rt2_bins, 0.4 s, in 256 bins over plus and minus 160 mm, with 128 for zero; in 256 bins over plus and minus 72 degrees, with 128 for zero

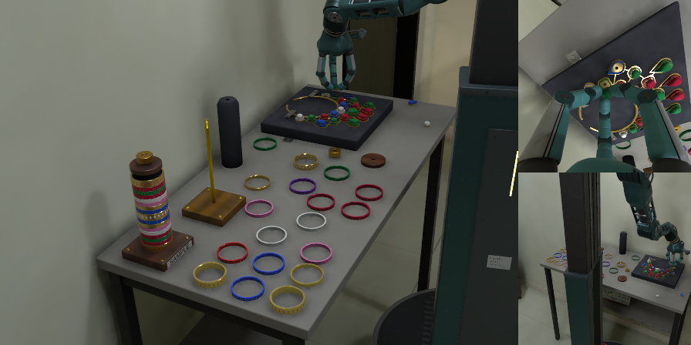R 291 424 76, 0 -1 -100, -96 -29 0, 14, tips 0 -14 152, 16 9 152, -12 7 152. Base. Camera -1338 158 739, 83 25 -49, 26 -96 -5

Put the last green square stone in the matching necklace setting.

0 128 128 125 129 128 128 254 128 128 128 128 128 128 128 128 128 128 128 128
